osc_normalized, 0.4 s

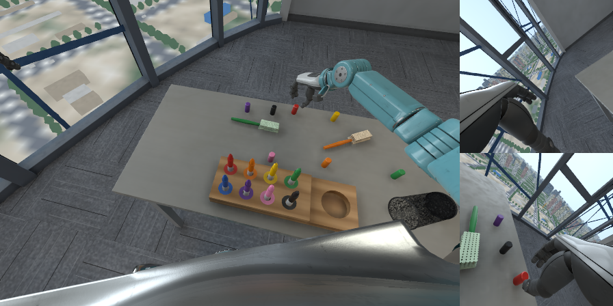R 618 -355 72, 5 1 -100, 96 28 5, 37, tips 15 21 124, 21 72 126, 4 73 126. L 559 410 308, 14 -3 -99, -98 17 -14, 96, tips 15 12 123, 21 -106 124, 4 -106 125. Base. Head -10 60. Camera 127 -12 616, 50 -9 -86, -18 -98 0

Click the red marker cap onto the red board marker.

[-0.006, 0.004, -0.066, 0.000, 0.000, 0.000, 0.23, 0.000, 0.000, 0.000, 0.000, 0.000, 0.000, 0.000, 0.000, 0.000, 0.000, 0.000, 0.000, 0.000, 0.000, 0.000, -1.00, 0.000, 0.000, 0.000, 0.000, 0.000, 0.000, 0.000, 0.000, 0.000, 0.000, 0.000, 0.000, 0.000, 0.000]
